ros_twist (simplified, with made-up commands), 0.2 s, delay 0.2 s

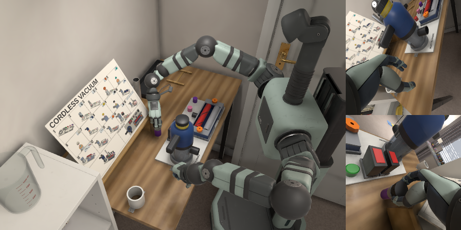R 553 -168 80, 1 0 -100, -8 100 0, 37, tips 13 13 104, 20 62 105, 5 62 105, -8 34 51. L 446 181 142, -1 1 -100, -50 87 1, 42, tips 12 -12 104, 19 -66 105, 5 -66 105, -9 -34 56. Base. Camera 489 776 1092, -1 -70 -71, -100 1 0

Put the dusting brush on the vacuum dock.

right_twist: {linear: {x: -0.063, y: -0.060, z: 0.092}, angular: {x: 0.00, y: 0.00, z: -0.04}}
right_gripper: {position: 0.022}
right_thumb: {thumb_x: 0.000, thumb_y: 0.005, thumb_z: 0.000}
right_index: {index_x: 0.000, index_y: 0.000, index_z: 0.000}
right_middle: {middle_x: 0.000, middle_y: 0.000, middle_z: 0.000}
right_ring: {ring_x: 0.000, ring_y: 0.000, ring_z: -0.006}
left_twist: {linear: {x: 0.000, y: 0.000, z: 0.000}, angular: {x: 0.00, y: 0.00, z: 0.00}}
left_gripper: {position: 0.042}
left_thumb: {thumb_x: 0.000, thumb_y: 0.000, thumb_z: 0.000}
left_index: {index_x: 0.000, index_y: 0.000, index_z: 0.000}
left_middle: {middle_x: 0.000, middle_y: 0.000, middle_z: 0.000}
left_ring: {ring_x: 0.000, ring_y: 0.000, ring_z: 0.000}
cmd_vel: {linear: {x: 0.000, y: 0.000}, angular: {z: 0.00}}
